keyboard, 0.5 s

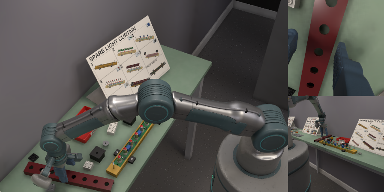R -307 1227 770, 0 100 0, -24 0 -97, 60. Base. Camera 1276, 0 71 70, 100 0 0

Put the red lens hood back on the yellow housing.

> d1 f29 w3
